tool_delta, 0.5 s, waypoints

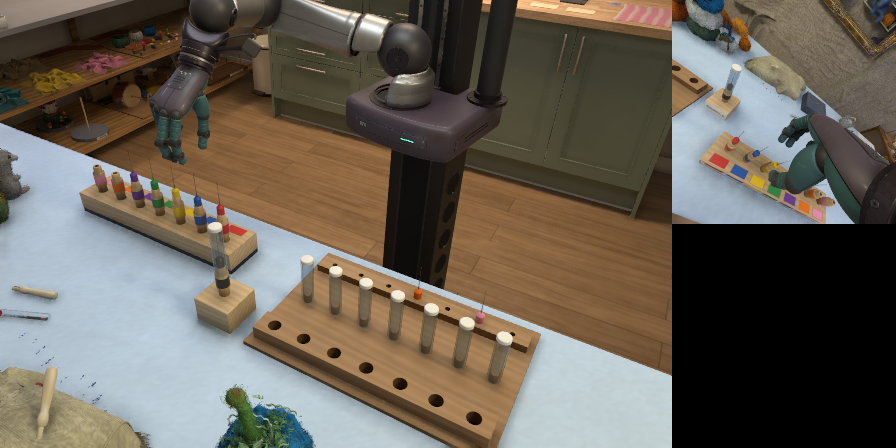R -250 461 859, 0 100 0, -51 0 -86, 45, tips 15 17 125, 23 76 125, 6 77 125, -10 40 66, -21 39 60. Base. Camera 666, 1 58 81, 100 -1 0

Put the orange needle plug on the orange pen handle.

R711475521500501500499t500500500m500500500r500500499l500500500 B500500500
